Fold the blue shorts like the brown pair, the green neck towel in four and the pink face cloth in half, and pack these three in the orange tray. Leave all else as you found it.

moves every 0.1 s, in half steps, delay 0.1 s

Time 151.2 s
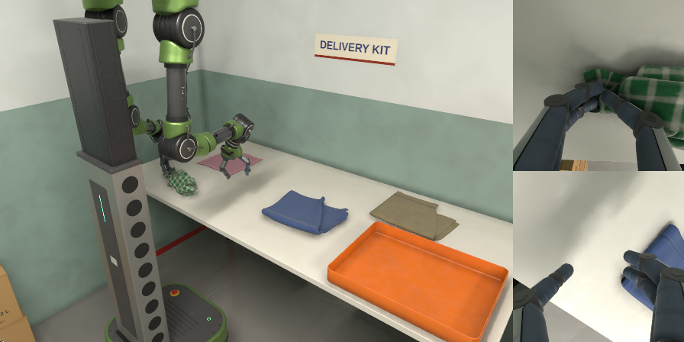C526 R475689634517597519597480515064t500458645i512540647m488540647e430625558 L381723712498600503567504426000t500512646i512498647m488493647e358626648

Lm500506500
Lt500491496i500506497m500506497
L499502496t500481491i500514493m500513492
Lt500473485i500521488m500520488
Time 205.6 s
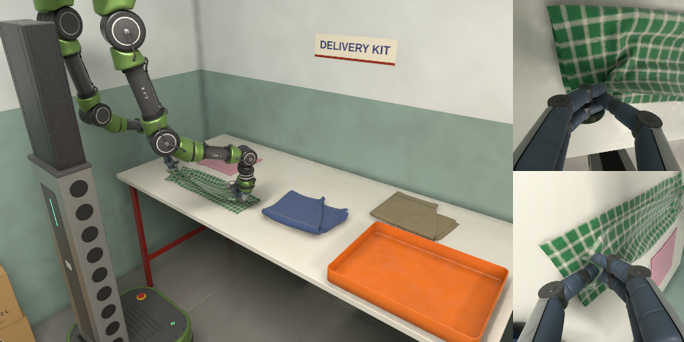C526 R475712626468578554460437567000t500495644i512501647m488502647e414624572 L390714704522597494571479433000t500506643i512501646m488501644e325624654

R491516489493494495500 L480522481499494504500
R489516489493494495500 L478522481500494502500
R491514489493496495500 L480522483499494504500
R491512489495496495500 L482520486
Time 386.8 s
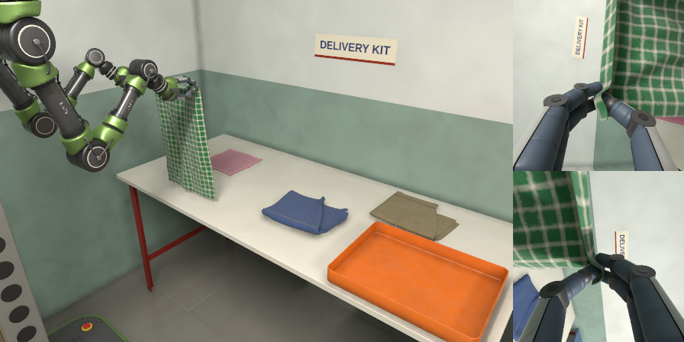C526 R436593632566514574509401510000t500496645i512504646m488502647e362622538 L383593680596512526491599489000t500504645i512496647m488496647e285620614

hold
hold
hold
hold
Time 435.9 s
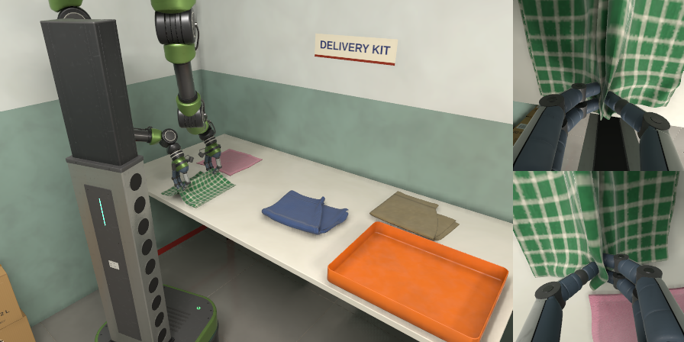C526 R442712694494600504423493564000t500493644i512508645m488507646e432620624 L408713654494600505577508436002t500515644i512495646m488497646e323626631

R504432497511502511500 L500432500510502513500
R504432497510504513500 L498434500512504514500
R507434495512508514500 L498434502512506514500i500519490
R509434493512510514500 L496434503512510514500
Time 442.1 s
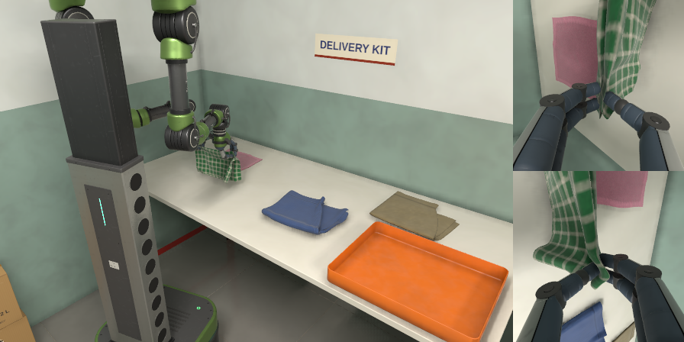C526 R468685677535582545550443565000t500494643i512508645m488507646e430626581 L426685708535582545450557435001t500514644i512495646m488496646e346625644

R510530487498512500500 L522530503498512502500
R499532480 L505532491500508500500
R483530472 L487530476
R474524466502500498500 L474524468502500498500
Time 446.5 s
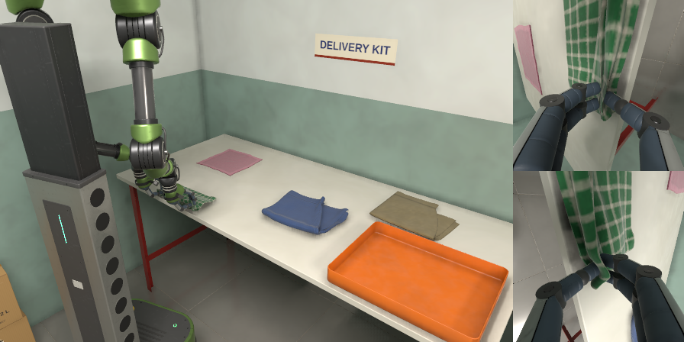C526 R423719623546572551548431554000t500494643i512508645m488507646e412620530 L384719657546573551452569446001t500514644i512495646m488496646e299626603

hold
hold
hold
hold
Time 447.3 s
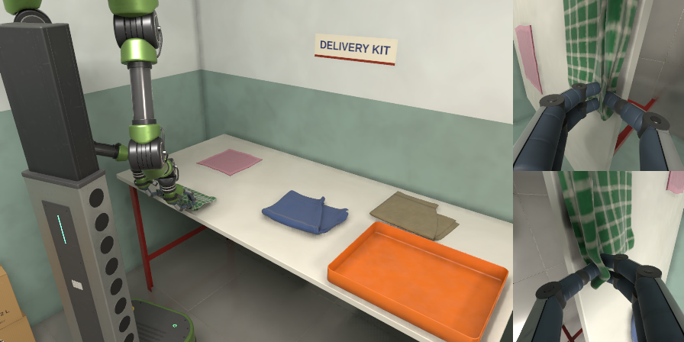C526 R423719622546572551548431554000t500494643i512508645m488507646e412620530 L384719656546572552452569446001t500514644i512495646m488496646e299626603

R491482489502500498500 L491480489502500498500
R488478486 L488474486
R484470482502500498500 L484468482502500496500
R480466479502500498500 L480464479
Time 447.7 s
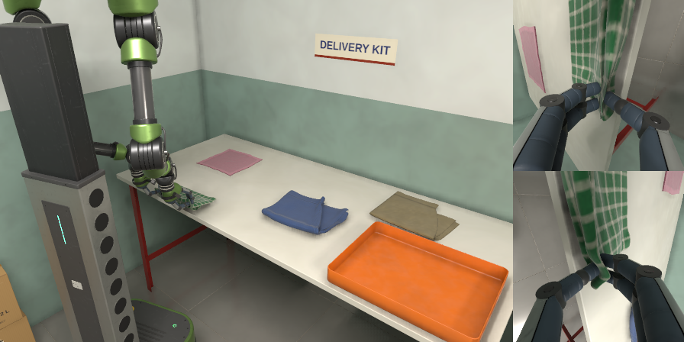C526 R421716620547571552548430553000t500494643i512508645m488507646e413619528 L382716655546572552452570447001t500514644i512495646m488496646e296625601

R479462477 L477462477502500498500
R479462475502498496500 L479460477504500499500
R479462475 L477462475
R481464475502500496500 L479464477502500496500
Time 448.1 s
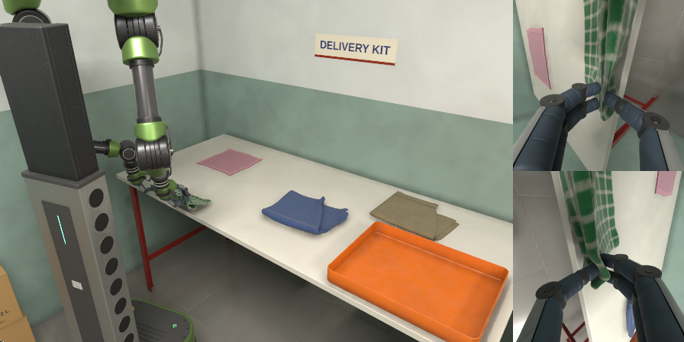C526 R418709616548570553546429553000t500494643i512508645m488507646e419617524 L379709651547570553453571448001t500514644i512495646m488496646e289624599

R486474482502500498500 L484474484
hold
hold
hold
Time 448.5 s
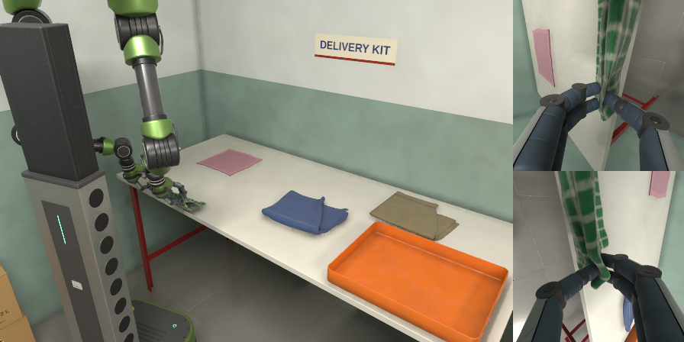C526 R415705614548569554546428552000t500494643i512508645m488507646e425615522 L377705648548569554454572448001t500514644i512495646m488496646e283623597

hold
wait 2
R491488491 L491488491502500500500
R484476482502500498500 L484476482
R477466475 L477466475502500498500
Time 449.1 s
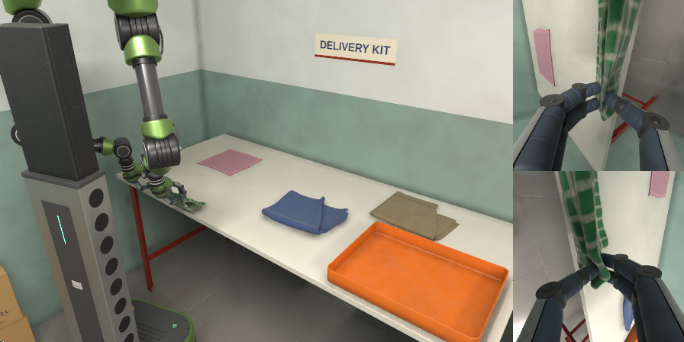C526 R415704613548569554546428552000t500494643i512508645m488507646e426615521 L376704648548569554454572448001t500514644i512495646m488496646e283622597

R477462473502500498500 L477464473
R475464473502500498500 L475464473502500498500
R475466473 L475466473502500498500
R473468472502500498500 L473468472502500498500
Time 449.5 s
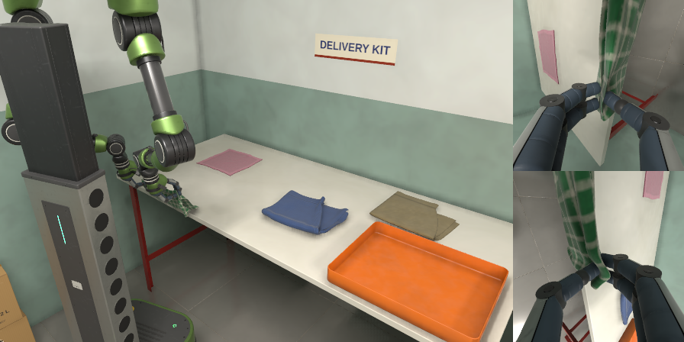C526 R411698609549568555545426551000t500494643i512508645m488507646e436613522 L372698643549568555455573449001t500514644i512495646m488496646e276620597

R474474470 L473474472502500498500
R477496473498500502500 L475496475500500500500
R480518479496500503500 L480518479496500503500
R486538486493500507500 L486538486493500507500
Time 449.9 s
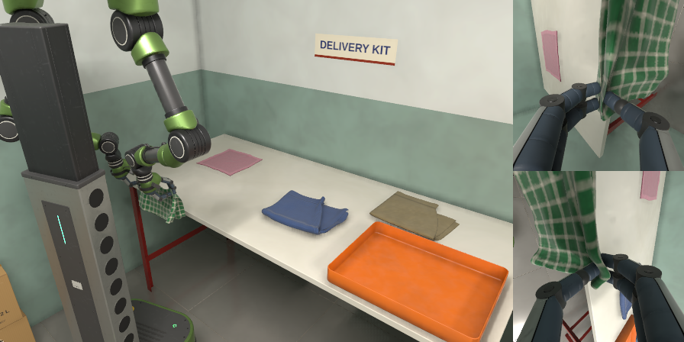C526 R407695604549568555545426551000t500494643i512508645m488507646e446611528 L368695638549568555455574449001t500514644i512495646m488496646e269618598

R491544493491500509500 L491544493491500509500
R500548498489500511500 L498548500489500511500
R505546505489500511500 L505546505489500511500
R509540509489500511500 L511540511489500509500
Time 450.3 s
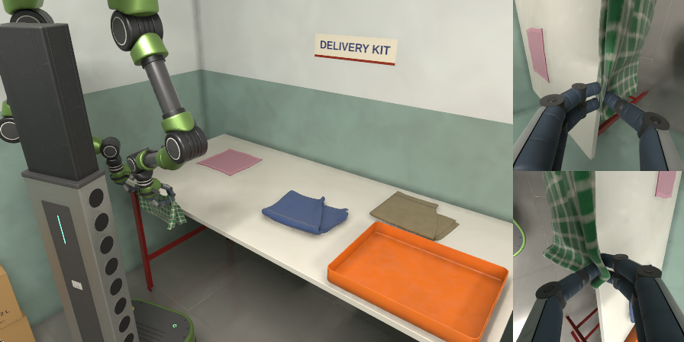C526 R406703603545573551548432555000t500494643i512508645m488507646e443612528 L367703637545573551452568445001t500514644i512495646m488496646e271619598

R510534513491500509500 L510532513491500509500
R511526511491500507500 L510524513491500507500
R509518511493500505500 L509518509493500505500
hold
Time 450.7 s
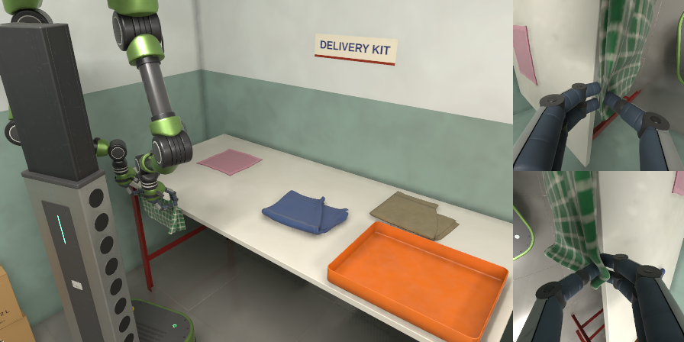C526 R407709605542578547552437558000t500494643i512508645m488507646e433614524 L369709639542578547449563442001t500514644i512495646m488496646e278621597

R502504502 L502504502
hold
hold
hold
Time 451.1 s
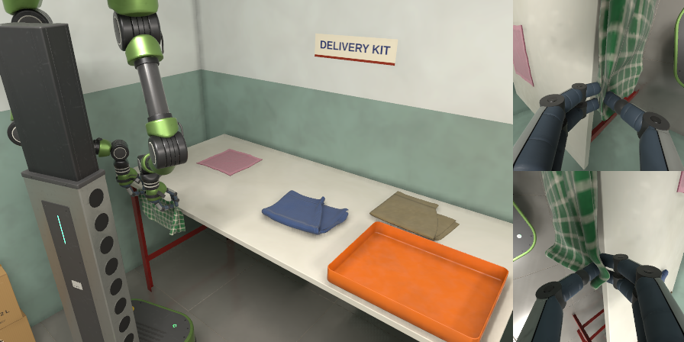C526 R408710605541579546552438559000t500494643i512508645m488507646e430615523 L369710640541579546448562441001t500514644i512495646m488496646e280622597

hold
hold
hold
hold
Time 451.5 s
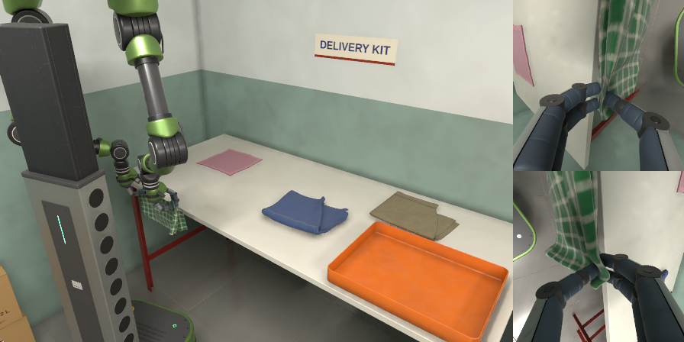C526 R408710605541579546552438559000t500494643i512508645m488507646e430615523 L369710640541579546448562441001t500514644i512495646m488496646e280622597

hold
hold
hold
hold
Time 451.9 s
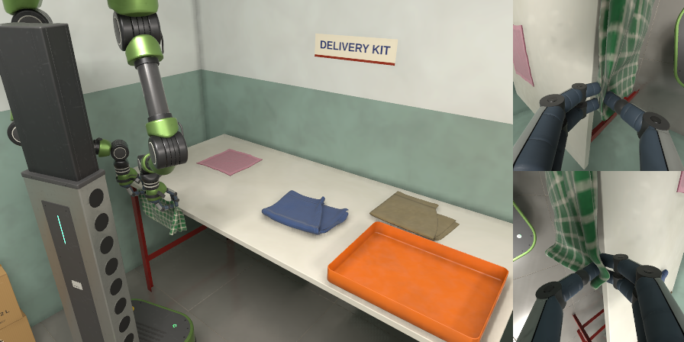C526 R408710605541579546552438559000t500494643i512508645m488507646e430615523 L369710640541579546448562441001t500514644i512495646m488496646e280622597

hold
hold
hold
hold
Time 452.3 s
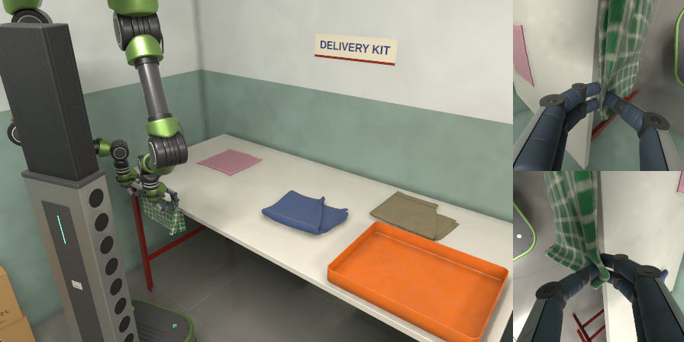C526 R408710605541579546552438559000t500494643i512508645m488507646e430615523 L369710640541579546448562441001t500514644i512495646m488496646e280622597

hold
hold
L500500502
R503500504 L503500504
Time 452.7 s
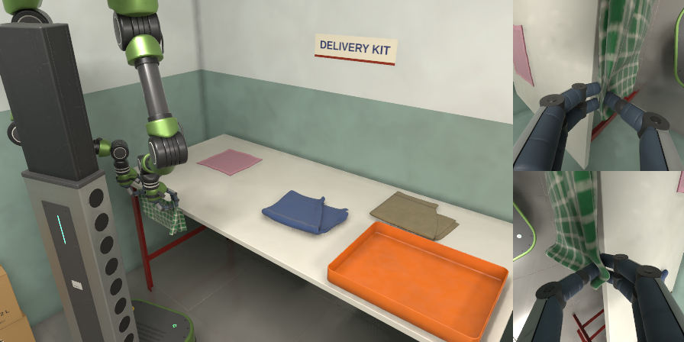C526 R408710605541579546552438559000t500494643i512508645m488507646e430615523 L369710640541579546448562441001t500514644i512495646m488496646e280622597

R507500507500500502500 L507502509498500502500
R512500514498500504500 L512502514498500504500
R518502518495500505500 L516502518495500505500
R523502525493500505500 L521502525495500505500
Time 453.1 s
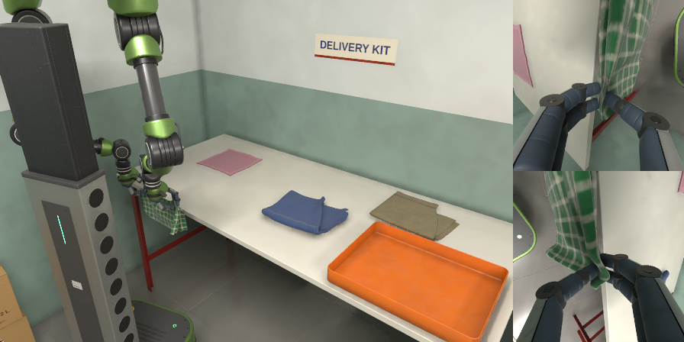C526 R409710607540580545553440560000t500494643i512508645m488507646e428615522 L370710641540580545447560440001t500514644i512495646m488496646e282622597

R526504530493500505500 L524504529493500507500
R528506532493500505500 L528506532493500507500
R528506532493500507500 L528506532491500507500
R528506530491500507500 L528506532491500507500
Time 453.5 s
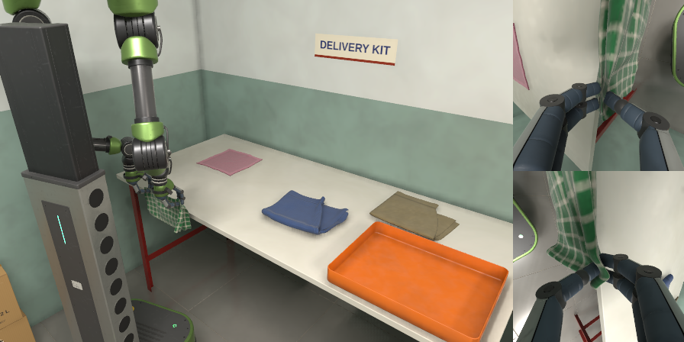C526 R413711612537583542555444562000t500494643i512508645m488507646e417617522 L375711646537583542445556438001t500514644i512495646m488496646e289624599

R528506532491500507500 L528506532491500507500
R528508532491500507500 L528508532491500509500
R528508532491500507500 L528508532491500509500
R528508530491502507500 L528508532491500509500
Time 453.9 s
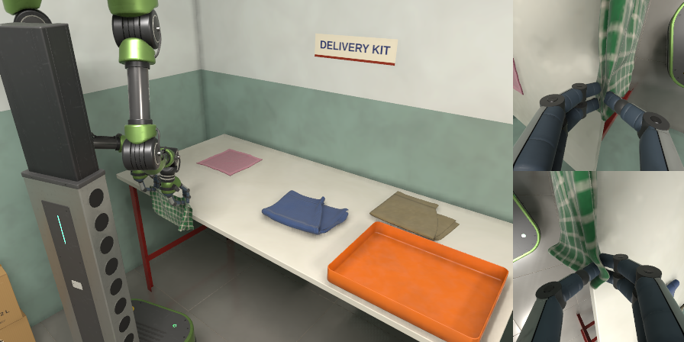C526 R418712617533586538557450565000t500494643i512508645m488507646e409619528 L379712651533587538443550435001t500514644i512495646m488496646e299626602

R528510530491500509500 L528508532491500509500
R528512530491500509500 L526510530491500509500
R528512532491500509500 L526510532491500509500
R526510530489500507500 L526512530491500509500
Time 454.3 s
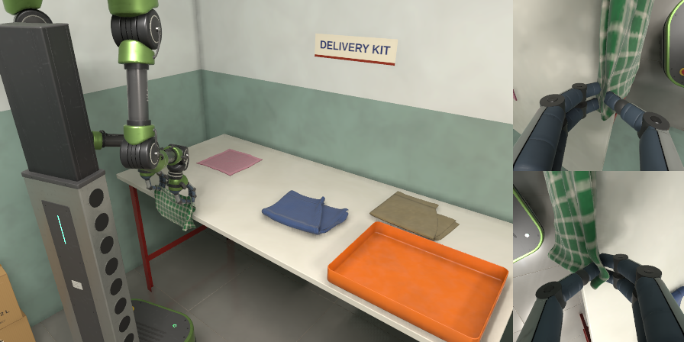C526 R423714622529590533560456567000t500494643i512508645m488507646e405622536 L384714657529590533441543432001t500514644i512495646m488496646e308626608

R526510530489500507500 L528512532491500509500
R526510530491500507500 L528512532491500507500
R528512532491502509500 L526510530491500507500
R528512530491500509500 L526510530491500507500
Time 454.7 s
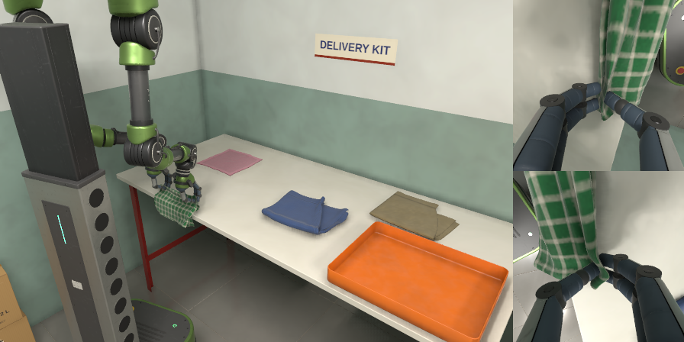C526 R427716627525593528561463570000t500494643i512508645m488507646e404625546 L389716662524593527439537430001t500514644i512495646m488496646e318625614

R528510530491500507500 L526510530493500509500
R525508525493500507500 L525510527493500507500
R521508523493500505500 L521508523493502507500
R516506518495500505500 L516506518
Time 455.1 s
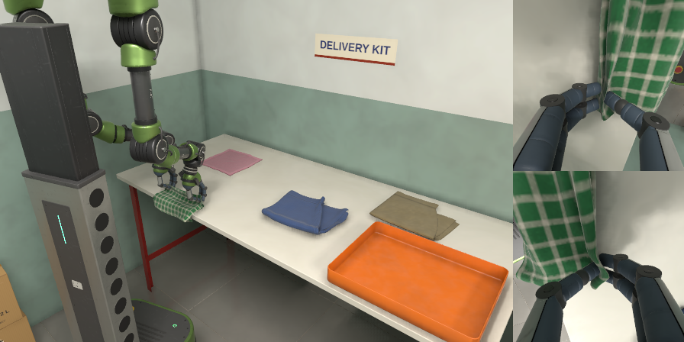C526 R432718632520595523563470571000t500494643i512508645m488507646e406626556 L393719667520595523437531428001t500514644i512495646m488496646e328623621

R510504513496500503500 L510502513496500503500
hold
L502500502
L498500500
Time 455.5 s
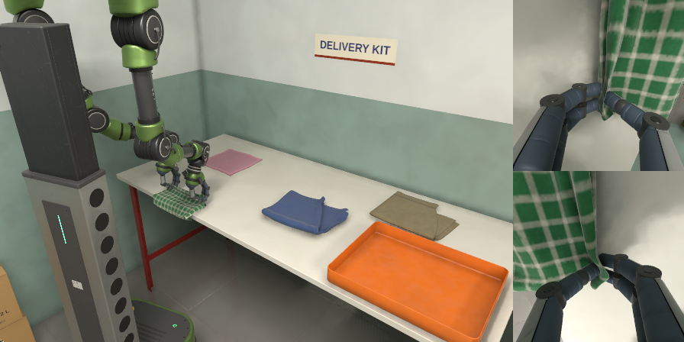C526 R434719635518596520564473572000t500494643i512508645m488507646e408626561 L395719669518596521436527428001t500514644i512495646m488496646e334620626

R500498500
hold
hold
hold
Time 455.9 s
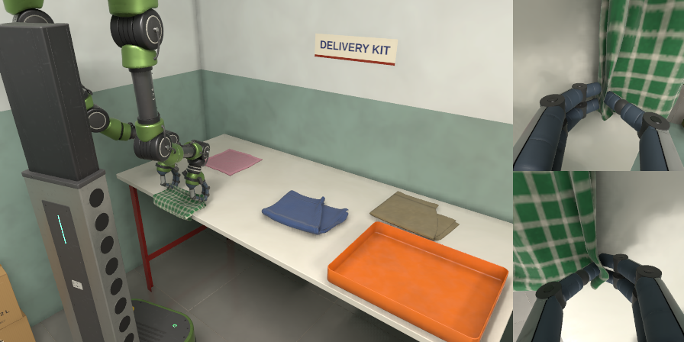C526 R434719635518596520564473572000t500494643i512508645m488507646e408626562 L395719669518596521437527428001t500514644i512495646m488496646e334620626

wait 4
R498500498t500519489i500486493m500482491 Lt500478489i500516491m500516491
Rt500505496i500498498m500496496 Lt500491495i500502497m500502497
Rt500484501i500515501m500515500 Lt500509501i500482501m500482501
Rt500473503i500524502m500522501 Lt500519502i500474501m500475501
Rt500471503i500524502m500525502 Lt500522502i500473501m500473501
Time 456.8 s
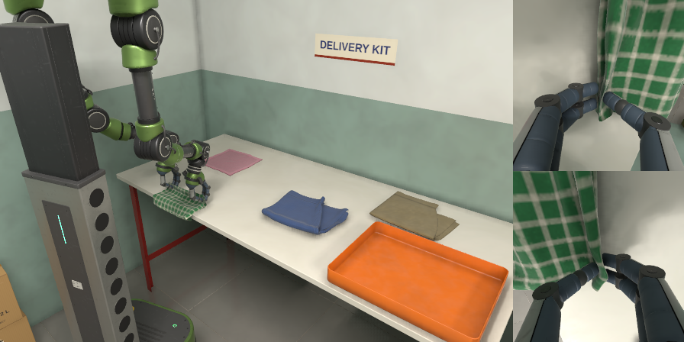C526 R434719635518596520564473572008t500488643i512514645m488513645e408626562 L395719669518596521437527428011t500517644i512488646m488489646e334620626

Rt500484501i500514501m500515501 Lt500513501i500485500m500483500
Lt500504500i500494500m500493500
Ri500501500
hold
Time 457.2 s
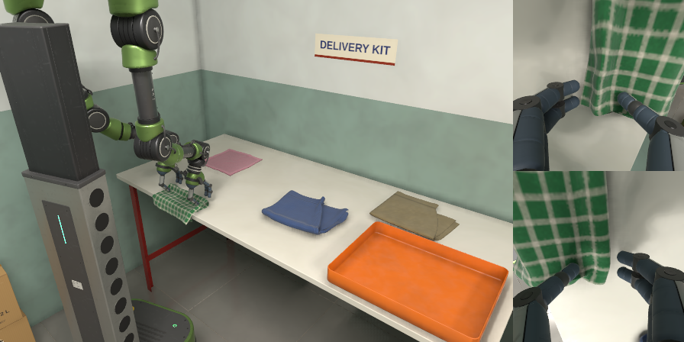C526 R434719635518596520564473572049t500466645i512532647m488532647e408626562 L395719669518596521437527428048t500533645i512468646m488468646e334620626

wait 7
R500498500 L500498500
R502498502502500498500 L504498502502500498500
R507498507 L507498507
R511496511504500497500 L511496511504500497500
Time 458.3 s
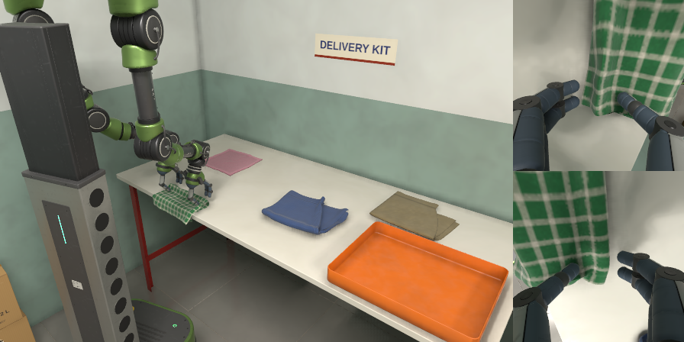C526 R434719635519596521564472572049t500466645i512532647m488532647e408626562 L396719670519596521437528428048t500533645i512468646m488468646e334620626

R514494516505500495500 L514494516505500495500
R516488520507500493500 L516488520507500493500
R516482518509500491500 L516480518509500491500
R510472513509500493500 L510472513509500493500
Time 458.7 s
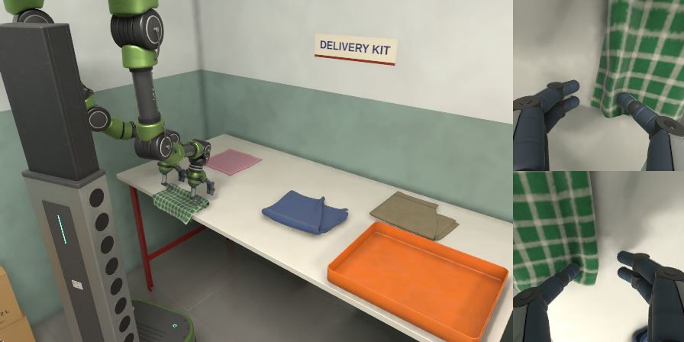C526 R437718638521595524563468571049t500466645i512532647m488532647e408626563 L398718673521595524438532429048t500533645i512468646m488468646e335620627

R503466504507500493500 L503466504509500495500
R500460500507500495500 L500462500507500495500
R498460498 L498460498
R498460498504500497500 L498460498504500497500
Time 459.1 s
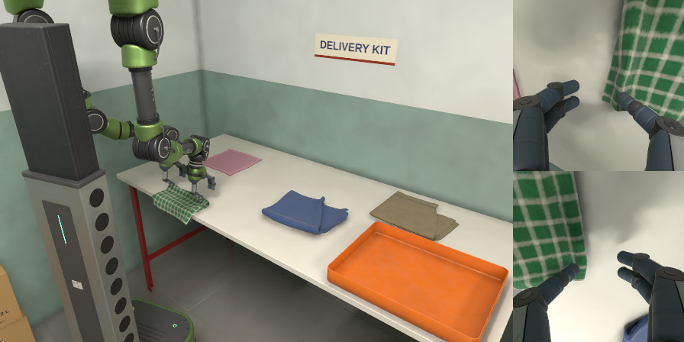C526 R438713640525593528562463569049t500466645i512532647m488532647e407626560 L400713674525593528439537430048t500533645i512468646m488468646e332621624

R500462500502500496500 L500462500502500496500
R498466500502500496500 L500466500502500496500
R500472500 L498472500
R498478498502500498500 L498478498502500498500
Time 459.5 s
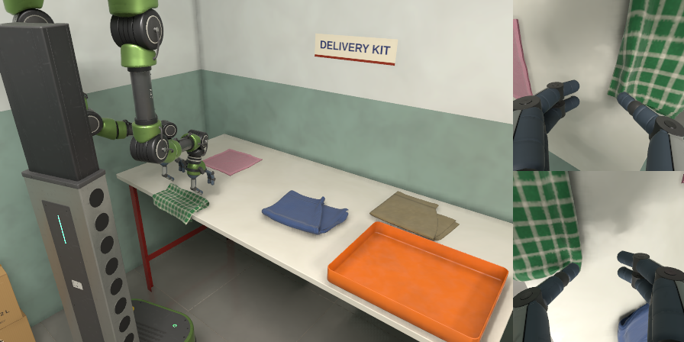C526 R438706640526592530561460569049t500466645i512532647m488532647e406626557 L400706674526592530439540431048t500533645i512468646m488468646e329622622

R498484498 L498484498
R498490498 L498490498
hold
hold
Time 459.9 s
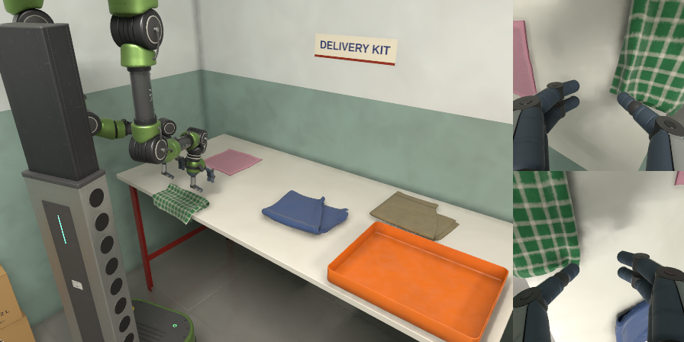C526 R438704640527591530561460568049t500466645i512532647m488532647e406626555 L400704674527591530440541431048t500533645i512468646m488468646e327623621

hold
R497494508500498500500t500493500i500507500m500507500 L496494503500498500500t500507500i500493500m500493500
R494490517500496500500t500489500i500511500m500511500 L489490509500496500500t500511500i500489500m500489500
R488484531500492500500t500491500 L482484518500492500500
R483478540498490500500 L477480525500490500500
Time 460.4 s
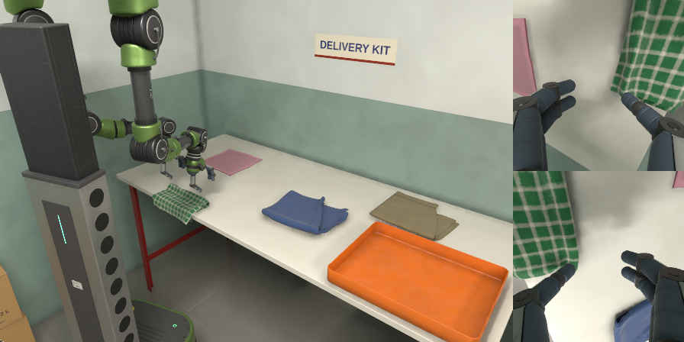C526 R438703641526591531560460569063t500459645i512539647m488539647e406626556 L399703675526591531441540430063t500541645i512461647m488461647e327623621

R479472554498486502500 L470474532498488502500i500498500
R476468561498484502500 L465468538498486502500
R475466567498482502500 L462466542498484502500
R475466569498482502500 L460464541498482502500
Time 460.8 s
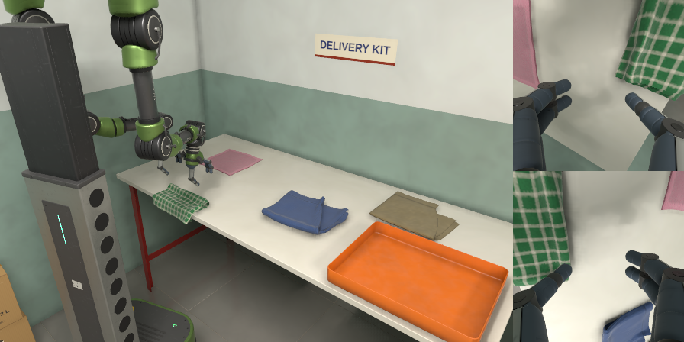C526 R435699650523592531554461574069t500456645i512543647m488543647e408626563 L394699681524592531445539426069t500544645i512457646m488457646e325623622

R475464569498482502500 L461464539498482502500
R475464569498484502500 L460464541498482502500
R475464567498484502500 L460466541498482502500
R475466567498484502500 L462466542498482502500
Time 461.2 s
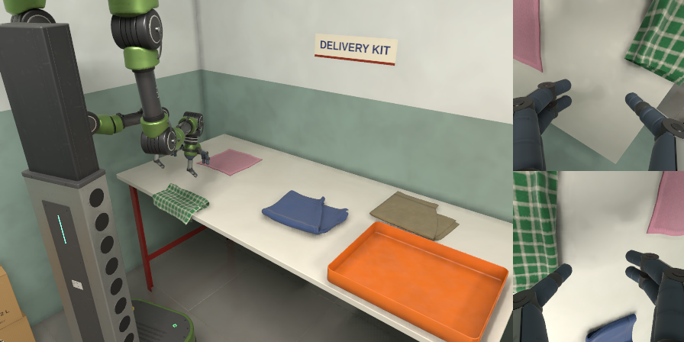C526 R430693663520593532547462580069t500456645i512543647m488543647e411626573 L387693688519593532453537420070t500544645i512457647m488457646e324623623

R476468561498484502500 L465468536500484502500
R479472554500486502500 L470472532500486502500
R484478542500488502500 L475478523500490502500
R488484531 L482484518500492502500
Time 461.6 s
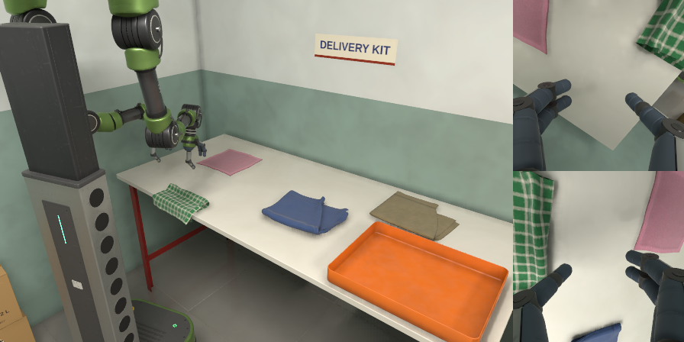C526 R426688673516593533540464584069t500456645i512543647m488543647e412624583 L381688694516593533461536416070t500544645i512457647m488457646e323623625

R494490517500496500500 L489490509
R497494506500498500500 L496494503500498500500
hold
hold
